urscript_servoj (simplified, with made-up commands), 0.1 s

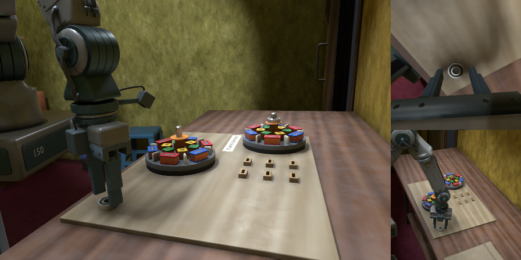R joints 41 31 9 129 -12 22 -71, 383 -208 836, -1 1 -100, 76 -65 -1, 48. Torso joints 517. Camera 579 -613 1042, -10 96 -25, 99 9 -5
servoj([0.7079, 0.5438, 0.1557, 2.2431, -0.2160, 0.3778, -1.2319])
rq_move(143)
set_torso([0.517])

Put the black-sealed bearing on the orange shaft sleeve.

servoj([0.6983, 0.5696, 0.1442, 2.2427, -0.2241, 0.3509, -1.2233])
